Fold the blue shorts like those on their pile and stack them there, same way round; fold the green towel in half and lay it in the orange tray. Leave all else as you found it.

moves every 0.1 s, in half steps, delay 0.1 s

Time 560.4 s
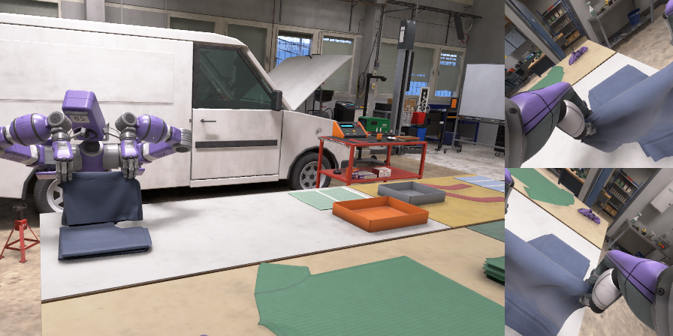C512 R333598615500600501545501411003t517528623i521546624m504546625r488547622e250572635 L381598639499600501455498589003t512467625i521450626m505449627r487452622e422572712

R518522464500500500500 L516524465
R518524464 L518524464
R518524461 L518522461500500500500
R518520461 L520520460
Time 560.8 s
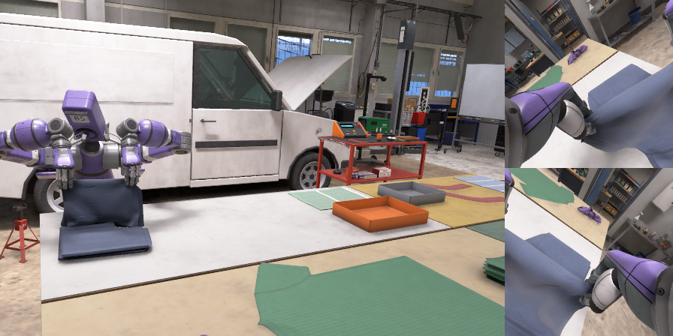C512 R337603607499600501545502411003t517528623i521546624m504546625r488547622e253575634 L385603632499600501455498589003t512467625i521450626m505449627r487452622e421574710

R520520460502500499500 L520522460
R520520460 L520520460500500500500
R519522458501500502500 L520520460
R519520458e526506495 L519520458500500500500
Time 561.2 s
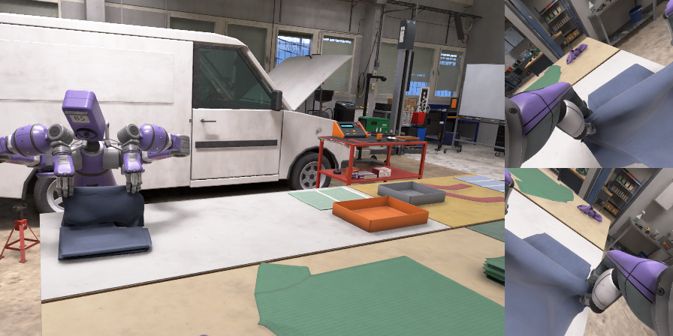C512 R341608599499600502545502411003t517528623i521546624m504546625r488547622e258578632 L389607623499600502455498589003t512467625i521450626m505449627r487452622e420577706

R520522457e525504496 L520522457
R520522460 L521522459500500500500
R520520460 L520522460
R520520460 L520522460
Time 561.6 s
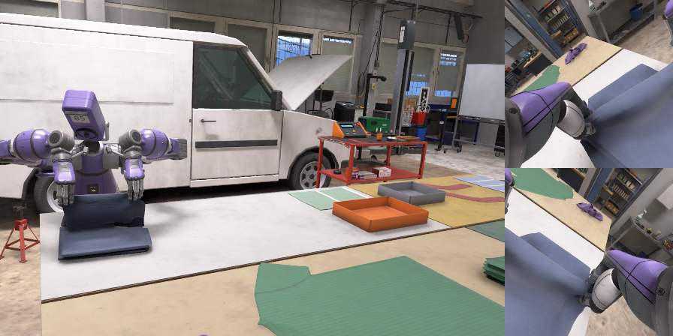C512 R346612590498600503545503411003t517528623i521546624m504546625r488547622e263579631 L393612614499600503455497589003t512467625i521450626m505449627r487452622e418579701

R518522461500500500500 L518520461500500500500
R517522462 L518520464e485502481
R510512477 L510512477e490502487
R504504492 L504502492e496500495
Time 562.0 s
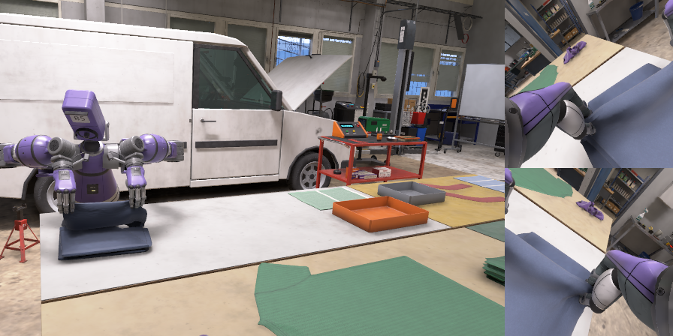C512 R349617582498600503545504411003t517528623i521546624m504546625r488547622e269582630 L397617606499600503455496589003t512467625i521450626m505449627r487452622e415582696

R500498500
hold
hold
hold
hold
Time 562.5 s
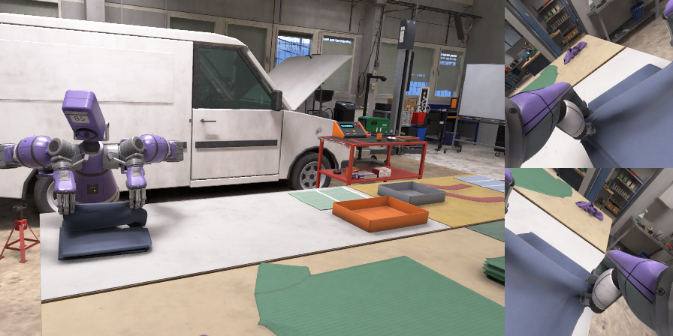C512 R350617582498600503545503411003t517528623i521546624m504546625r488547622e270583630 L397617606499600503455497589003t512467625i521450626m505449627r487452622e414582696

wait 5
R506506491 L504506489
R511512479 L511514479
R514520469499500498500 L514520469
R516522465 L517524467497500500500
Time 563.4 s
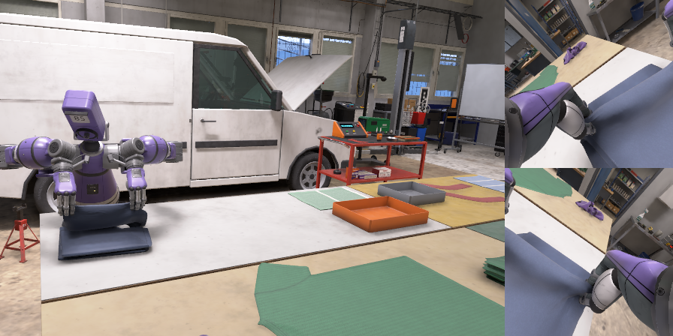C512 R351618580498600503545503411003t517528623i521546624m504546625r488547622e272584630 L398618604499600503455497589003t512467625i521450626m505449627r487452622e414583695

R518526464 L517526462496500498500
R519526463496500498500 L519528463
R518530461 L518528461
R517530462 L517528462497500500500
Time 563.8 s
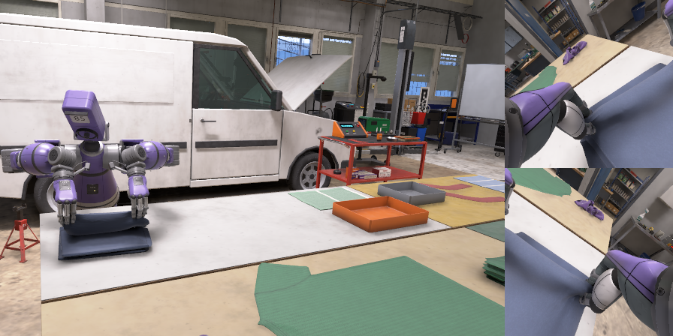C512 R354623572499600502545502411003t517528623i521546624m504546625r488547622e278587630 L402623596499600502455498589003t512467625i521450626m505449627r487452622e410586690

R516530465497500500500 L516530465
R516528468496500498500 L516530468496498498500
R514526469 L515528471
R512526473 L512524473
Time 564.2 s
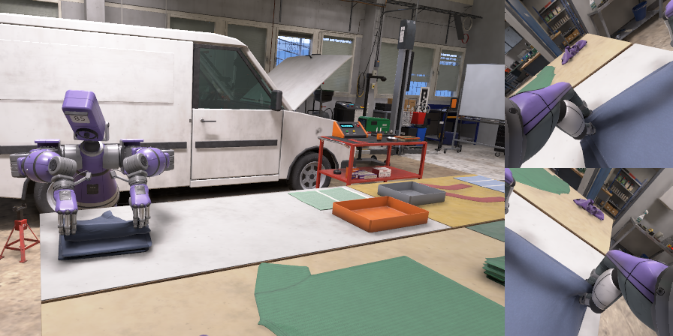C512 R358629565500600500545500411003t517528623i521546624m504546625r488547622e286591631 L405629589500600500455500589003t512467625i521450626m505449627r487452622e406590685

R510522480497500500500t503540481 L510522480496500498500
R508518484 L508518484
R504510489497500500500 L506510491
R502504496
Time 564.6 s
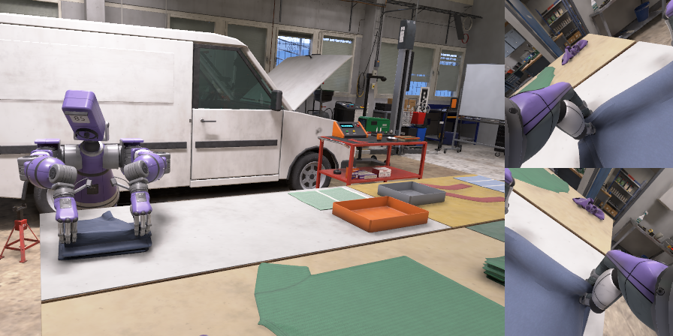C512 R360634560500600499545499411003t517528623i521546624m504546625r488547622e292594632 L408634584501600498455502589003t512467625i521450626m505448627r487452622e402593682

hold
hold
hold
R500500497498500497500t503540483 L500500497499500498500t508455476
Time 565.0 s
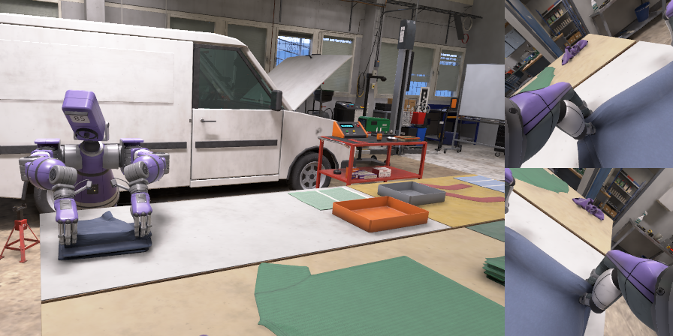C512 R360635560501600498545498411003t517528623i521546624m504546625r488547622e293594632 L408634584501600498455502589003t512467625i521450626m505448627r487452622e402593682

R502498496t502532488i498487493m501497496r499507501 L502500496496500498500t507465484i498517491m500508494r499494501
R502498493496500498500t499507499i500513502m500519501r499519502 L501498494493500498500t504494498i500491501m499486500r499482502
R505498494493500498500t498482501i500532502m500535501r499536501 L504498495493500498500t503522500i500471501m499469499r498466501
R504498495493500498500t498473501i500537500m499536500r499534499 L504498495495500496500t503531500i500465499m500472499r499467499e504490505
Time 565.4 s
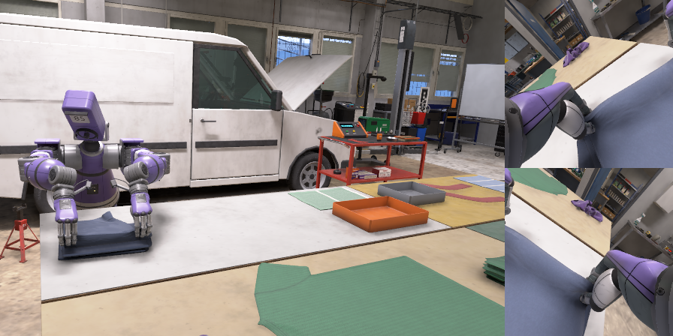C512 R361634559502600496545495411009t516532623i521554626m504557626r487559623e292594632 L408634583502600495455505589007t513464624i521444626m504440627r486441624e403593682

R502498496495500496500t499471500i499530498r501522498 L501498494495500496500t501533499i499470497m500481498r502479498e502492503
R502496496495500496500t500487499i500515498r501509498 L502494496495500496500t500515499i500486498m500489499r502490498
R502496496495500496500t500498500i500504500 L504496495494500499500t500503500i500497500m500494500
R502496496495500496500 L504496495494500499500m500497500
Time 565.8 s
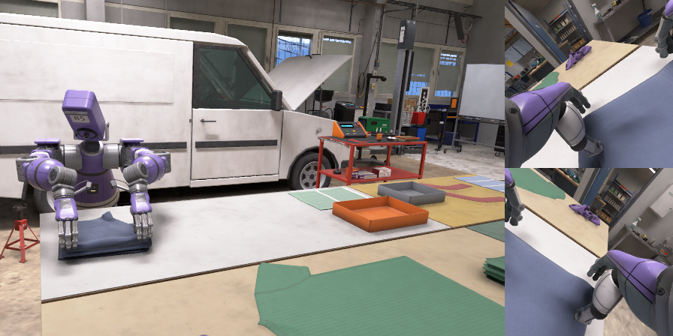C512 R361633558505600491545490411069t515504624i521588625m504588626r487587622e290594631 L409633582505600491455510589069t515496624i521411625m504414625r487413622e403592683

R502496496493500498500e490494497 L502496496495500496500t500498500
R502496496494500499500i500499500e493494500 L502496496495500496500
R502496493495500496500e494498499 L502496496495500496500
R504496495495500496500 L504494495495500496500
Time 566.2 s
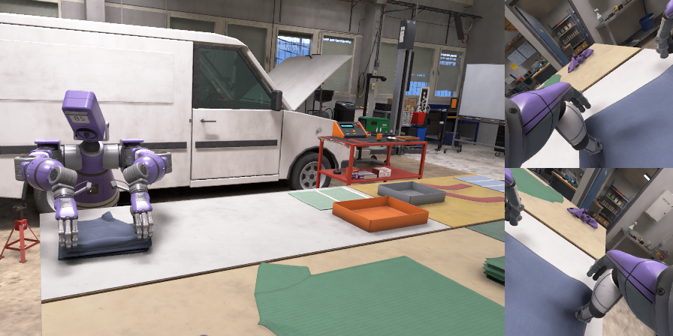C512 R362632557506599487544486412067t515506624i521588626m504588626r487588621e289594631 L409633581506599487455514588067t515494624i521412626m504413625r487412622e404593683

R502496496495500496500 L502494496493500498500
R502494496495500496500 L502494496493500498500
R502494496494500499500 L502496496495500496500
R502496496494500499500 L501496494496500498500
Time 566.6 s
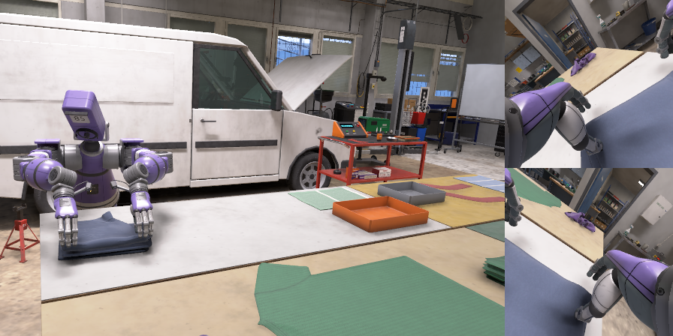C512 R362631556509598483544481412067t515506625i521587626m504588626r487588621e287594631 L410631579509598483456520588067t515494624i521412626m504413625r487412622e405593684

R504494495495500496500 L504494495494500499500
R501494494495500496500 L504494495493500498500
R502492496495500496500 L502492496495500496500
R500484497 L500484497
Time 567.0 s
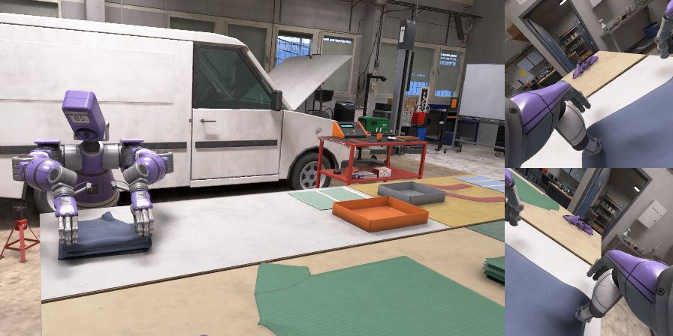C512 R363630555510597479544477413067t515506625i521587626m504588626r487588621e287594630 L410630578510597479456523587067t515494624i521412626m504413625r487412622e406593685

R502472499 L500470500
R500460500 L500460500
R500456503 L500456503
R496450505 L496452505
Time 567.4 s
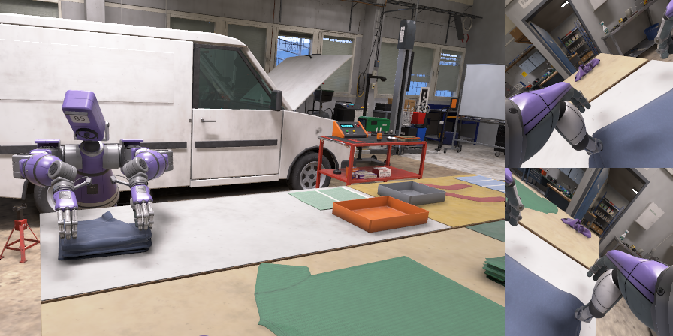C512 R363624554511597479543476413067t515506625i521587626m504588626r487588621e287592631 L411624578511597479456524587067t515494624i521412626m504413625r487412622e405590685

R496452508 L496452508
R498468507 L498470507
hold
hold
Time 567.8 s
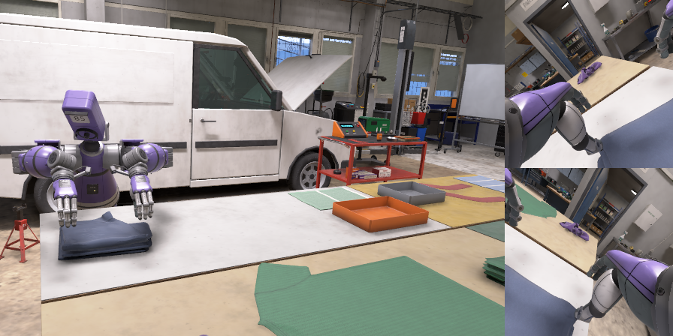C512 R363616556511597479543476413067t515506625i521587626m504588626r487588621e286587631 L410616580511597479456524587067t515494624i521412626m504413625r487412622e405587685

hold
R492492503502490503500t500502500i500498500m500497500r500497500 L489492508502490503500t500496500i500502500m500503500r500502500e494484499
R485484507508480507500t500504500i500496500m500495500r500495500 L478484517506482505500t500494500i500504500m500505500r500505500
R478476507508480507500t500505500i500496500r500495500 L468476524506482505500m500505500
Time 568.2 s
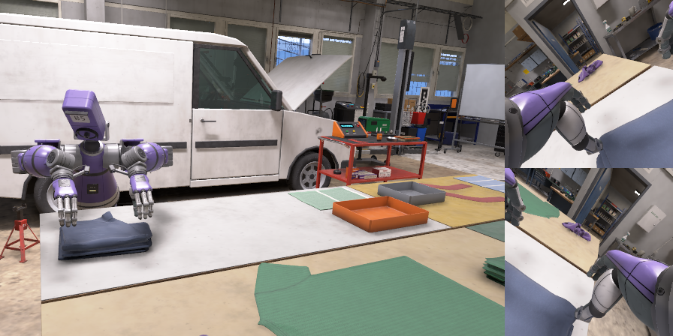C512 R361614556510598481550479416063t515507625i521586626m504586626r487585621e286586631 L408614581510598481450522584062t515491624i521414626m504415625r487414622e404584685

R477478510506484505500t500504500i500496500m500496500 L463478528506484505500i500504500r500504500
R477472510504488505500t500508500i500496500 L461472532506486505500t500494500
R474470512504488505500t500501500i500499500 L457470535506488505500t500499500i500501500
R471470515505488504500t500506500i500496500m500498500 L453470538505488504500t500501500i500501500
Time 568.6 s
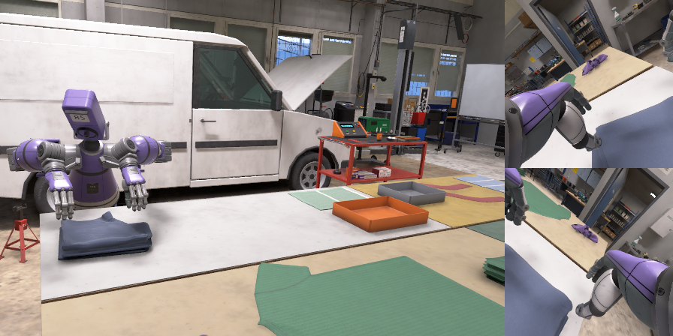C512 R357609558509599486558483420053t515513625i521581626m504582626r487583621e283584631 L401610587509599486442517580054t515486624i521418626m504418625r487417622e403581685

R471474515505488504500t500498500i500501500m501500500 L453474538505488504500e494474505
R468478514505488504500e472486499 L450478540505488504500e492470506
R469482516505486504500m500501500 L450482543505488504500
R467486515505488504500 L449486542505488504500
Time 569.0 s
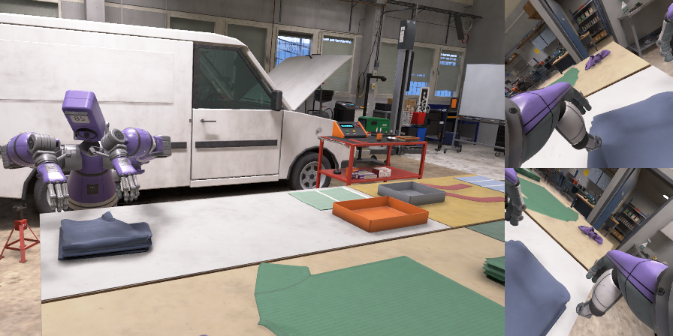C512 R350604561507599490565488425054t515513625i521582626m504582626r487583621e277582631 L390604596507599489434513574055t515488624i521418626m504418625r487418622e402575687

R469496516505488504500 L450496540506488505500
R468502514505488504500 L452500539506488505500
R470502513506488505500 L452502539506488505500
R470500513505488506500 L453500538505488504500
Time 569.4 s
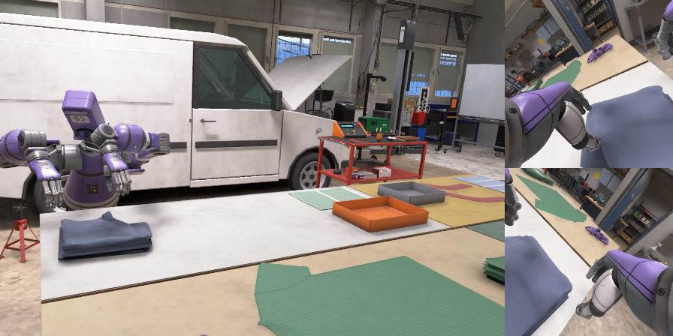C512 R343603565505600494572492431055t515512625i521582626m504582626r487583621e271581630 L380603604505600493428508569055t515488624i521418626m504418625r487418622e401573687

R475500514504488505500 L457500535505488504500
R474500512505486504500 L458500534505488504500e486484498
R476500511505486504500 L463500531506488505500
R480500510505488504500 L469500526506488505500
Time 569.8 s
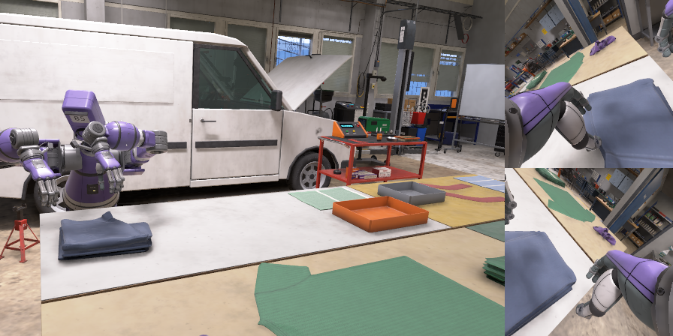C512 R338603568502600497579497439055t515512625i521582626m504582626r487583621e267582630 L371603612503600497422504562055t515488624i521418626m504418625r487418622e399571686

R483500508505490504500 L474502522505488504500
L486500511
R498500501501496502500 L495500504501498502500
R501500502
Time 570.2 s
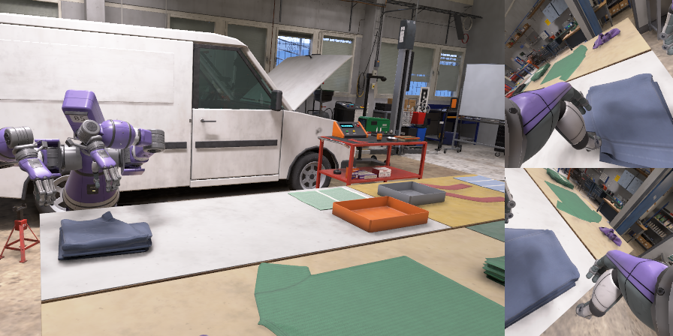C512 R335603569500600500582500443055t515512625i521582626m504582626r487583621e265582630 L366603616501600500418501557055t515488624i521418626m504418625r487418622e396569685

R500500500500500500500
hold
B501501501
B502503503
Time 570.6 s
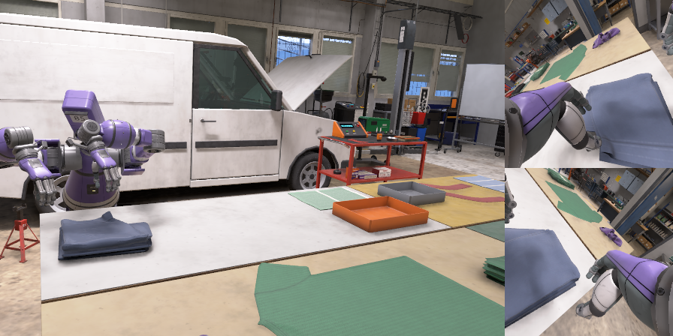C512 R335603569500600500583500444055t515512625i521582626m504582626r487583621e266582630 L366603616500600500418500557055t515488624i521418626m504418625r487418622e396569685

L500500500 B503506506
B505509508
B507511511
B508513513
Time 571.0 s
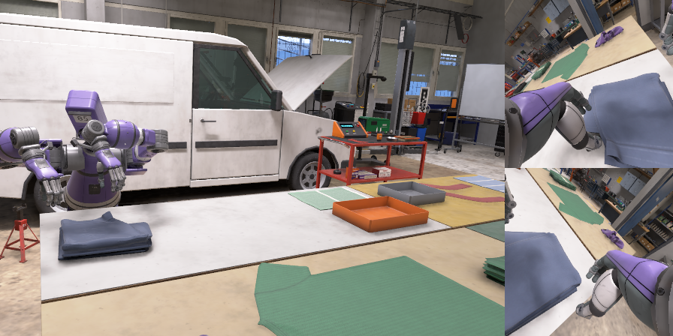C512 R341603569500600500584500445055t515512625i521582626m504582626r487583621e270582629 L372603617500600500417500555055t515488624i521418626m504418625r487418622e399569686

B509516515
B511518517
B512520520
B513522522
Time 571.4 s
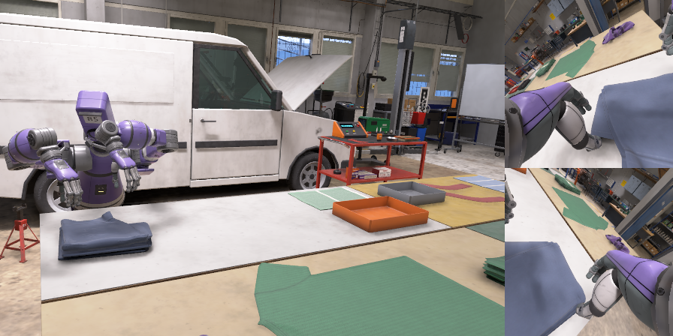C512 R357603570500600500586500449055t515512625i521582626m504582626r487583621e282582627 L386603619500600500414500551055t515488624i521418626m504418625r487418622e409569689

B515525524
B516527525
B517529527
B517530529
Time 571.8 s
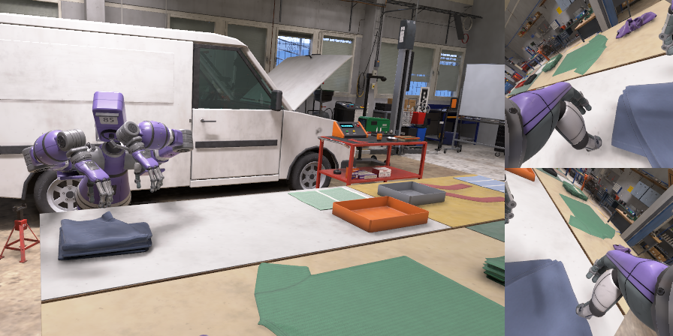C512 R382603573500600500590500455055t515512625i521582626m504582626r487583621e303582625 L407603624500600500411500545055t515488624i521418626m504418625r487418622e425569695

B518532531
B520534533
B521535534
R500500500 B522537536
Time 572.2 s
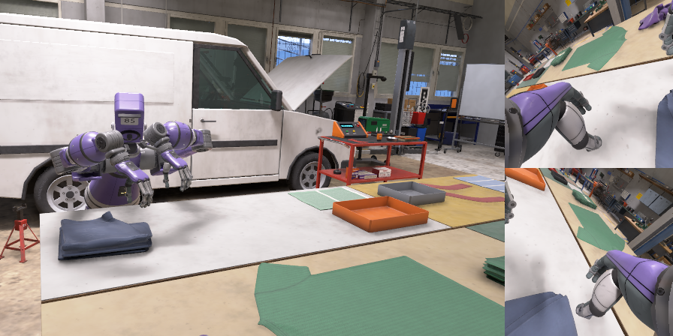C512 R414603580500600500593500464055t515512625i521582626m504582626r487583621e329582624 L433603633500600500407500537055t515488624i521418626m504418625r487418622e444569705

B521537536
B521538536
B522539538
B523541539
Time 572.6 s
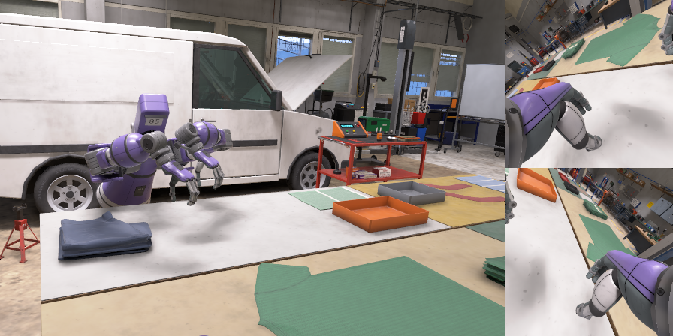C512 R449603591500600500597500474055t515512625i521582626m504582626r487583621e360582626 L463603646500600500404500526055t515488624i521418626m504418625r487418622e466569719

B524541539
B525543541
B524542541
B524543542
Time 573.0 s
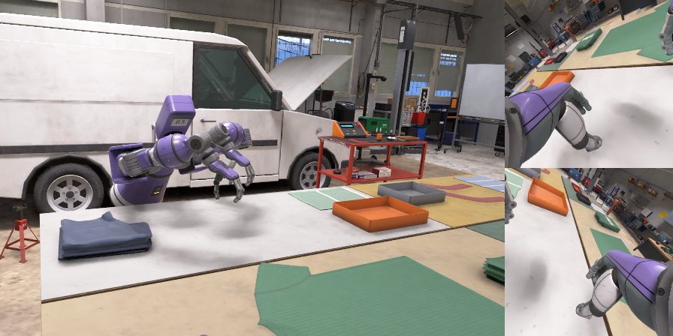C512 R487603608500600500599500486055t515512625i521582626m504582626r487583621e394582631 L495603664500600500401500515055t515488624i521418626m504418625r487418622e489569736

B524542540
B524542540
B524542541
B524542540
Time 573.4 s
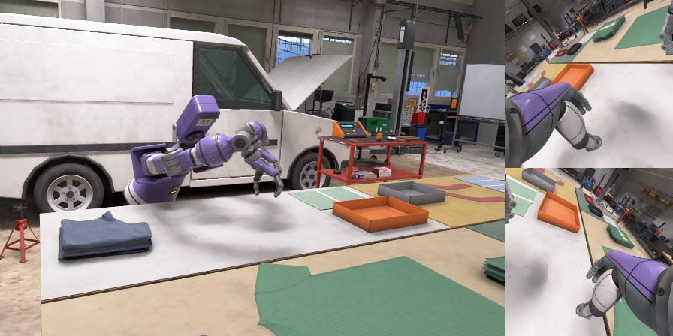C512 R523603629500600500600500498055t515512625i521582626m504582626r487583621e428582642 L524603686500600500400500503055t515488624i521418626m504418625r487418622e509569757

B524542540
B524541539
B523540539
B523540538
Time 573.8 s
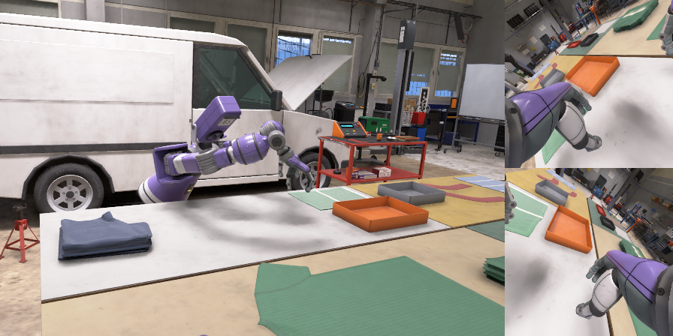C512 R555603654500600500600500509055t515512625i521582626m504582626r487583621e459582655 L550603710500600500400500491055t515488624i521418626m504418625r487418622e527569780

B522538536
B521537535
B520535534
B519534533
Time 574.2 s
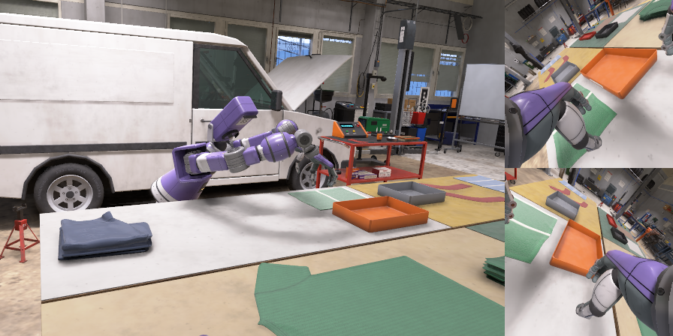C512 R582603680500600500598500520055t515512625i521582626m504582626r487583621e487582671 L571604735500600500402500481055t515488624i521418626m504418625r487418622e541569802

B519532531
B518530529
B517529528
B515526526
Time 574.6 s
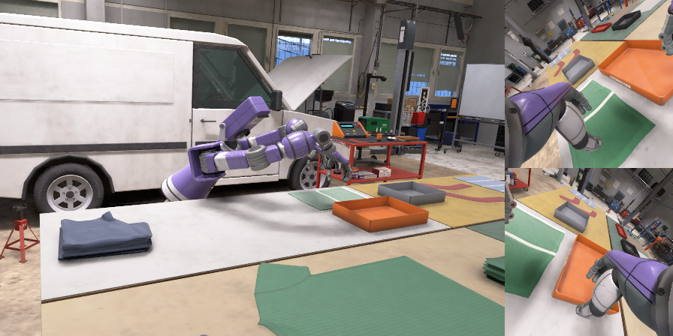C512 R603603704500600500596500528055t515512625i521582626m504582626r487583621e509582687 L586604758500600500404500472055t515488624i521418626m504418625r487418622e550569822

B514524524
B513522521
B512521519
B511518517
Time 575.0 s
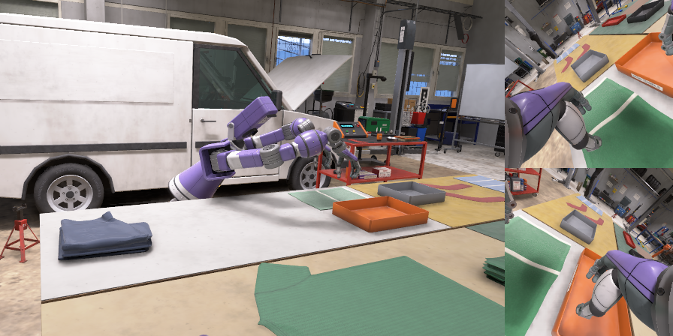C512 R616603723500600500594500535055t515512625i521582626m504582626r487583621e525582700 L596603776500600500406500466055t515488624i521418626m504418625r487418622e556569838

B510516516
B508513513
B506511510
B505508508
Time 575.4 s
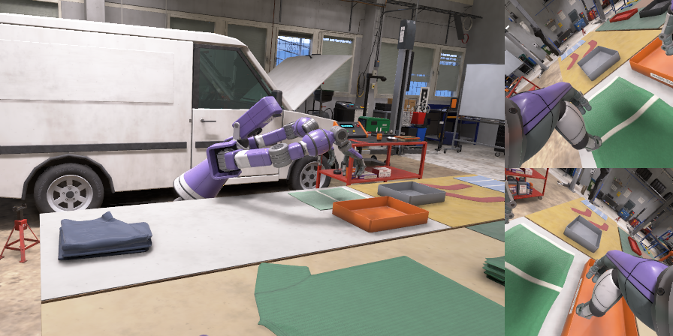C512 R625603736500600500592500539055t515512625i521582626m504582626r487583621e535582710 L602603787500600500408500462055t515488624i521418626m504418625r487418622e560569849

B504505506
B502503504
hold
hold
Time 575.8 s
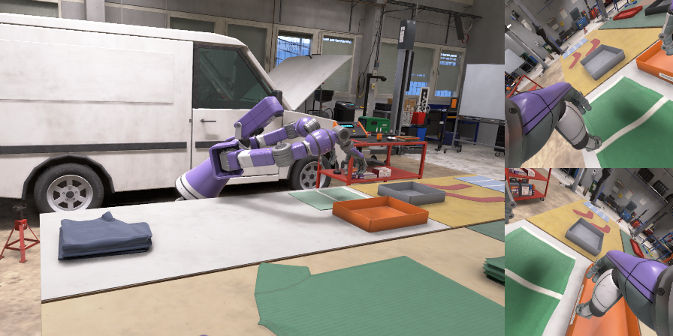C512 R627603740500600500591500540055t515512625i521582626m504582626r487583621e539582714 L604604791500600500408500460055t515488624i521418626m504418625r487418622e561569853

hold
hold
hold
hold
R502516509500498500500 L499516508500498500500
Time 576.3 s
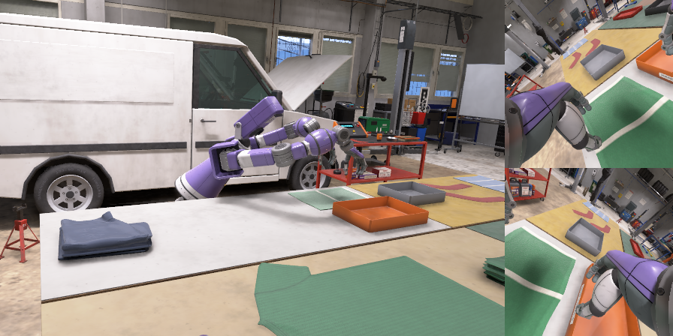C512 R627603740500600500592500540055t515512625i521582626m504582626r487583621e539582714 L604603791500600500408500460055t515488624i521418626m504418625r487418622e561569853

R505536516 L498536517
R508556527500496500500 L499556528500494500500
R508568534500494500500 L498568534500494500500e503518538
R509576536500494500500 L496576538500494500500e501512537
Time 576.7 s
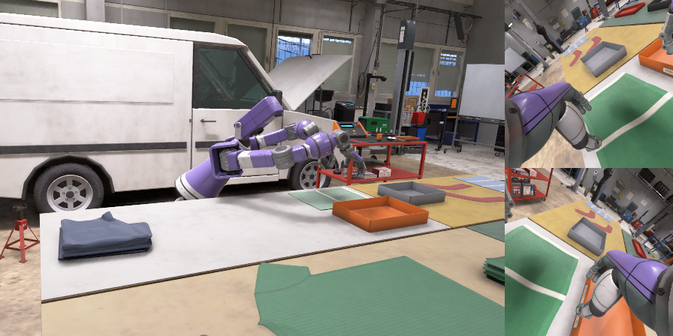C512 R628612744500600500591500542055t515512625i521582626m504582626r487583621e540588713 L603612796500600500409500458055t515488624i521418626m504418625r487418622e562574859

R508578534500494500500 L495576536500492500500e502520536
R507580532500494500500 L495578534e506532531
R508574527500494500500 L497574530501494502500e505532526
R506568521 L497568522
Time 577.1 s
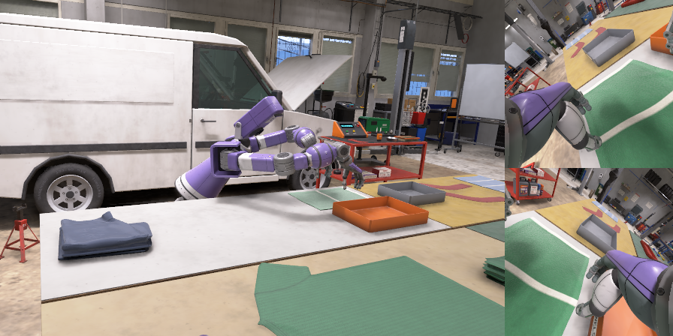C512 R629626751500600500589500546055t515512625i521582626m504582626r487583621e541593714 L602626802501600500411500454055t515488624i521418626m504418625r487418622e563577864

R504560515500498500500 L498560514
R502550509 L500550507500498500500
R500542503 L500542503
R500536500 L498534501
